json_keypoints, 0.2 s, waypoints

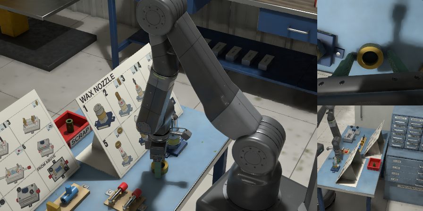R 389 21 18, 0 0 -100, -54 84 1, 76. Base. Camera -357 892 1083, 53 -62 -58, -76 -65 -1
{"arm": {"points": [389.3, 20.6, 138.3, 414.6, -19.3, 18.1, 362.9, 61.1, 18.6]}, "base": [0.0, 0.0, 0.000]}

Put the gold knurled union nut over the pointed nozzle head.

{"arm": {"points": [388.3, 21.2, 134.3, 403.8, -2.4, 14.4, 373.6, 44.3, 14.2]}, "base": [0.1, 0.3, 0.000]}
